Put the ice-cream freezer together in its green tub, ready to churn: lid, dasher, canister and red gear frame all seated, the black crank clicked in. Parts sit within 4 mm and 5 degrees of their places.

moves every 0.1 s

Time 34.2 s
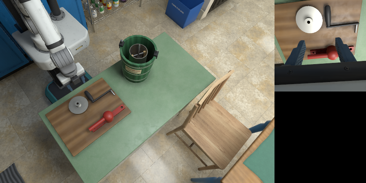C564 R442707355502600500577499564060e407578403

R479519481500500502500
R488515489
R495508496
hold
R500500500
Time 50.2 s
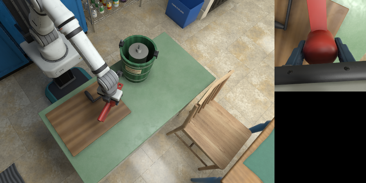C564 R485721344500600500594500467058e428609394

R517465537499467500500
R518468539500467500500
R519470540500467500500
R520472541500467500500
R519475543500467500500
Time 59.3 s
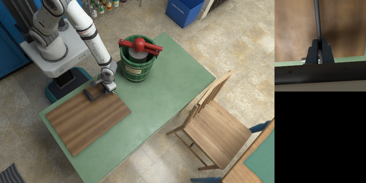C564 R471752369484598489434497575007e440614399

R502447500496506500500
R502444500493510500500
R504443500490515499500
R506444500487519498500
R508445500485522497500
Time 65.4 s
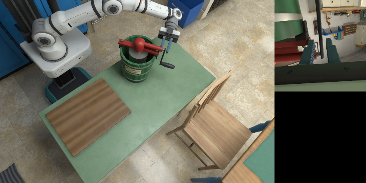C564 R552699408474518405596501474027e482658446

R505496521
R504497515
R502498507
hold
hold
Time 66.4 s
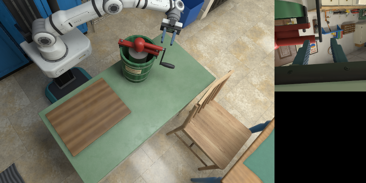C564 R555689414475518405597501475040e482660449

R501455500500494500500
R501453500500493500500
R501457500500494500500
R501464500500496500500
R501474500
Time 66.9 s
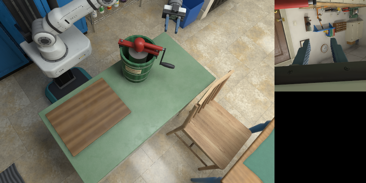C564 R555668414485518403599501485040e475647448

R500483500
R500492500
hold
hold
hold
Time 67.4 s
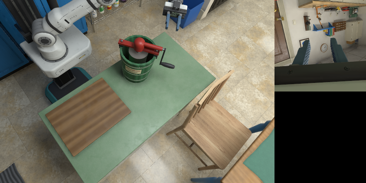C564 R555665414485518403599501485040e475646448

hold
hold
hold
hold
hold
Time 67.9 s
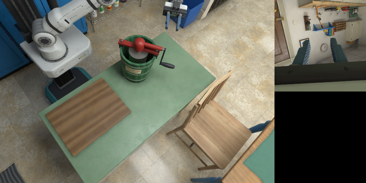C564 R555665414485518403599501484040e475646448

done
